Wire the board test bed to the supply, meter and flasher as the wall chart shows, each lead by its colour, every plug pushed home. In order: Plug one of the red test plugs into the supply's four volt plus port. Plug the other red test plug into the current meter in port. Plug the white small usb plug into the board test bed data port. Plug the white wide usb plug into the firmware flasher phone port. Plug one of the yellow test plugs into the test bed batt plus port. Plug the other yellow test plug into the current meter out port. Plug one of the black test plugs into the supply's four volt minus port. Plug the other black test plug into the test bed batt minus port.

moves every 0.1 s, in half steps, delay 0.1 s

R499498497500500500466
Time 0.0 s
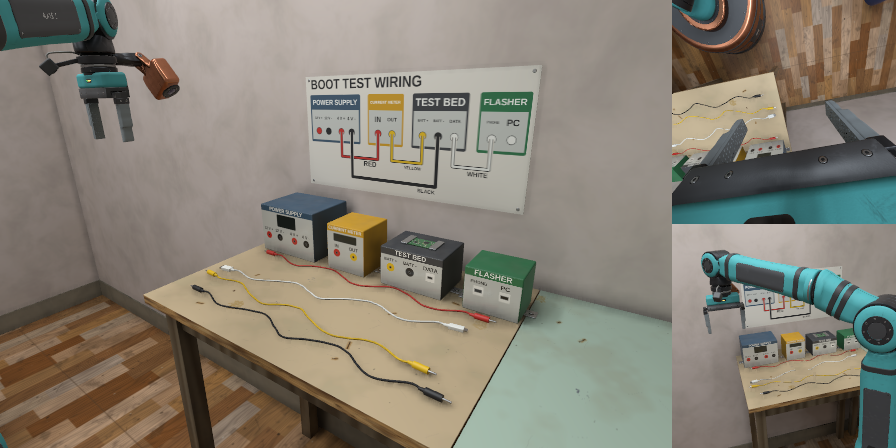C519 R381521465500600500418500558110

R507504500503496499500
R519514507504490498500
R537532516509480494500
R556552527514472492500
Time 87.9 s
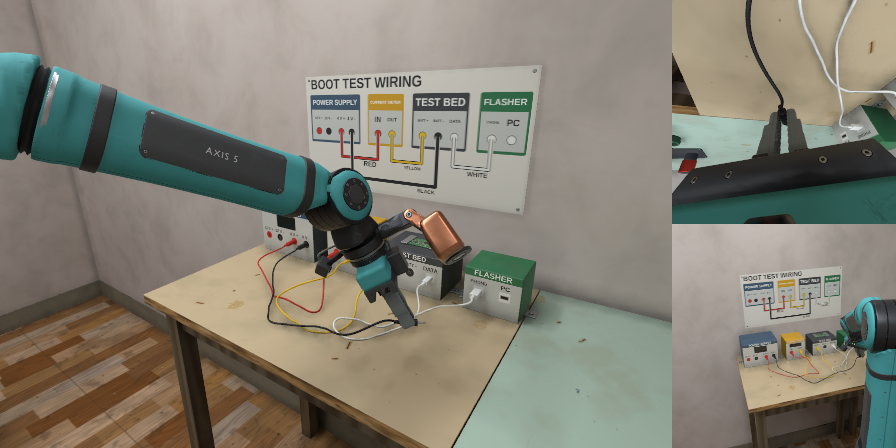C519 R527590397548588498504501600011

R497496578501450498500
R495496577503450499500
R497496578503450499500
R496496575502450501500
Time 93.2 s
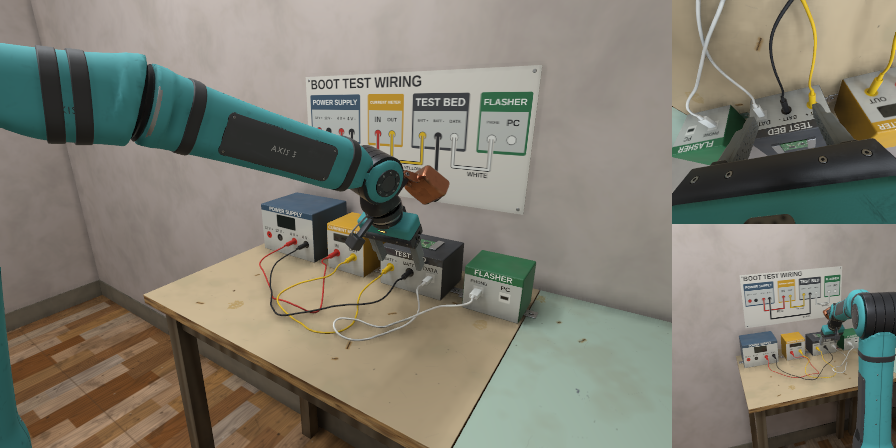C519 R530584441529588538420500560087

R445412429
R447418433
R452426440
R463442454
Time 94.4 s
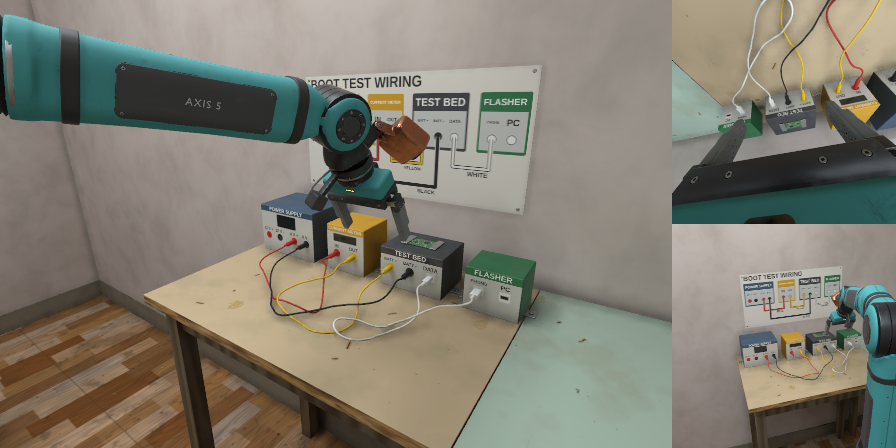C519 R516561422529588538420500560110

hold
hold
hold
hold
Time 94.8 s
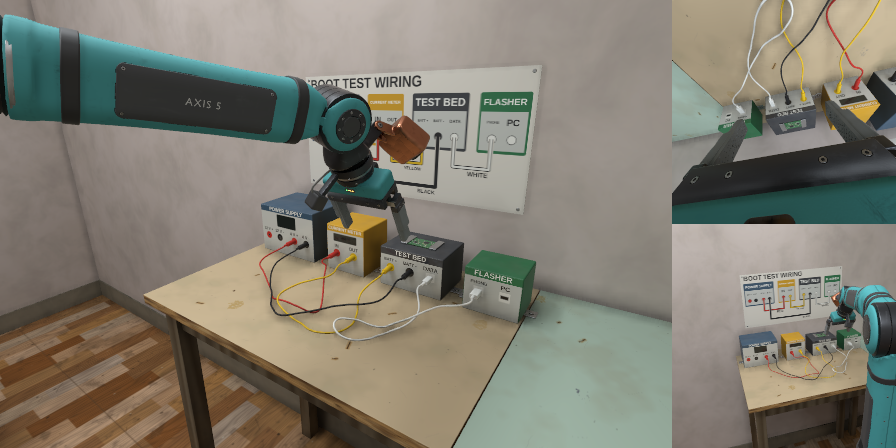C519 R516561422529588538420500560110

done
